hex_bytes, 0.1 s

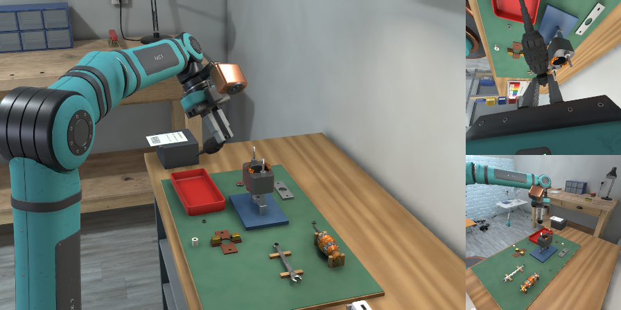R -25 507 1179, 46 79 -40, 67 -1 74, 18. Camera 728, 0 43 90, 100 1 0

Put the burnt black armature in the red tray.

8907C087A87397C908FFF
